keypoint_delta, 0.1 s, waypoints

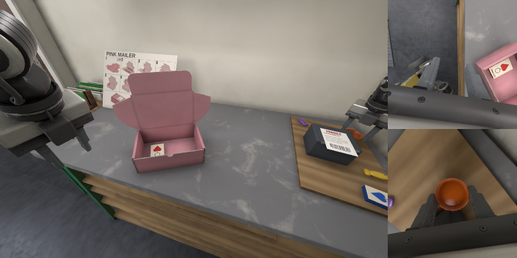R 603 350 406, 14 99 10, 59 0 -81, 54. L -255 227 200, -19 98 12, 53 0 85, 44. Base. Head -11 39. Camera 1216, 0 63 78, 100 0 0

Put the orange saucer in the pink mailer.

R498467499504499496497499503 L501500501 B500500500 E501500
